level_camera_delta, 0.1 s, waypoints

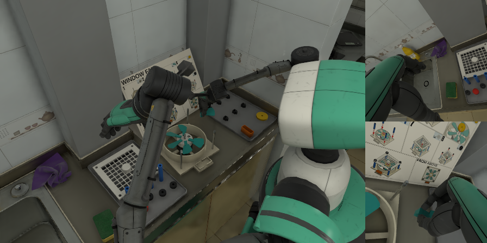R 93 821 934, -3 100 -1, -24 1 97, 2, tips 15 34 123, 16 58 125, 7 45 63, -10 43 56, -22 42 51. L -108 472 446, 0 100 0, 87 0 -49, 96, tips 15 12 123, 21 -106 124, 4 -106 125, -13 -107 122, -28 -104 102. Base. Camera 1719, 0 69 73, 100 -1 0

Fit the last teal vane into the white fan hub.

R487504485500491500498t500507498i501493498m500500500r500500500l500500500 L501500500500500500500 B500500500
